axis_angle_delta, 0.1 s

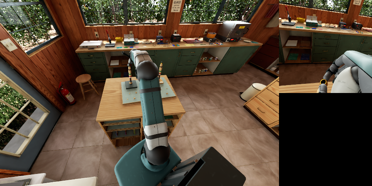R 759 -259 268, 44 28 -85, 53 -85 0, 4, tips 18 32 106, 19 58 108, 7 45 66. Base. Camera 7 127 723, 58 -39 -71, -56 -83 0

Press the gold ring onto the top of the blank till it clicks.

position: 0.0 0.0 -0.7; gripper: 0.0; thumb: 0.0 0.5 -0.3; index: 0.1 -0.8 -0.5; middle: 0.0 0.0 -0.2
base: 0.0 0.0 0.0
